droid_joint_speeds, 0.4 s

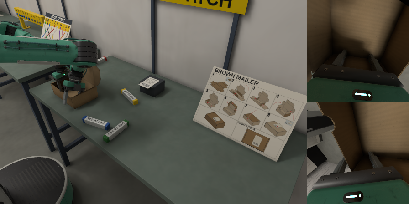R joints 76 26 -117 93 100 -78 -24, 424 -141 37, -49 -15 -86, 87 -5 -49, 69. L joints 63 25 -98 95 63 -74 -14, 501 61 15, 0 -1 -100, -100 -1 0, 70. Torso joints 726. Base. Camera 34 -1159 758, 58 56 -59, 68 -73 -1

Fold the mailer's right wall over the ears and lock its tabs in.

[-0.04, 0.07, 0.08, 0.03, 0.02, 0.11, -0.12, 0.36, 0.00, -0.03, 0.00, -0.02, 0.00, -0.01, 0.01, 0.36, 0.000, 0.000, 0.001, 0.003]
